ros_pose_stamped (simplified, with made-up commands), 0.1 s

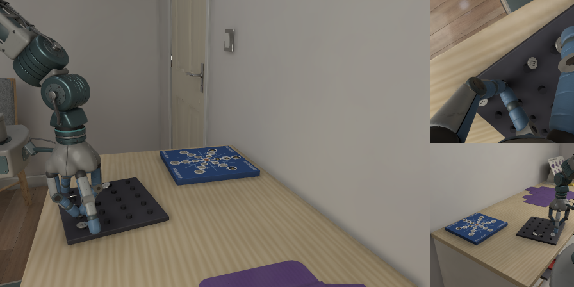R 307 -353 38, 0 0 -100, 97 25 0, 0, tips 0 -7 158, 111 0 149, 0 9 158, -112 0 148. Base. Camera 321 -1077 403, 38 88 -29, 92 -39 3
pose: {position: {x: 0.3065, y: -0.3526, z: 0.0377}, orientation: {x: 0.611, y: 0.792, z: 0.000, w: 0.001}}
gripper: {position: 0.0000}
thumb: {thumb_x: 0.0000, thumb_y: -0.0066, thumb_z: 0.1580}
index: {index_x: 0.1105, index_y: 0.0000, index_z: 0.1485}
middle: {middle_x: 0.0000, middle_y: 0.0089, middle_z: 0.1583}
ring: {ring_x: -0.1117, ring_y: 0.0000, ring_z: 0.1478}
base: {forward: 0.0000, left: 0.0000, turn_left: 0.000}

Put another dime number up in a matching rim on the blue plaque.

pose: {position: {x: 0.3064, y: -0.3531, z: 0.0453}, orientation: {x: 0.611, y: 0.792, z: 0.000, w: 0.001}}
thumb: {thumb_x: 0.0000, thumb_y: 0.0030, thumb_z: 0.1528}
index: {index_x: 0.1035, index_y: 0.0000, index_z: 0.1525}
middle: {middle_x: 0.0000, middle_y: -0.0061, middle_z: 0.1500}
ring: {ring_x: -0.1047, ring_y: 0.0000, ring_z: 0.1523}
base: {forward: 0.0001, left: 0.0000, turn_left: 0.000}
